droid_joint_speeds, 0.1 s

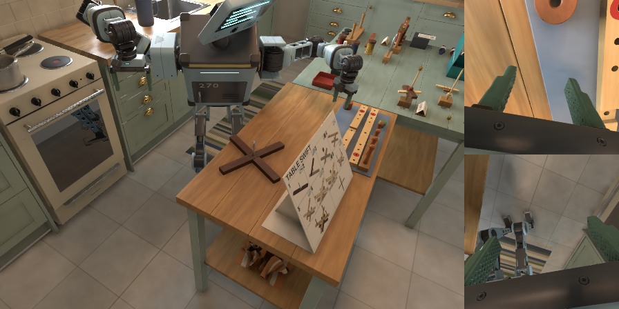R joints 27 127 31 115 132 -91 39, 386 -332 1066, 0 0 -100, 0 -100 0, 110. L joints 130 135 -88 123 -91 98 -70, 161 604 850, 0 1 -100, 85 53 0, 62. Torso joints 306. Base. Camera 1442 -34 1661, -74 6 -67, 5 100 3

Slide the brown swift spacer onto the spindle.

[0.06, 0.01, 0.03, -0.05, 0.04, -0.06, -0.02, 0.00, -0.09, 0.13, 0.18, -0.65, 0.01, 0.02, -0.78, 0.43, -0.029, 0.000, 0.000, 0.00]
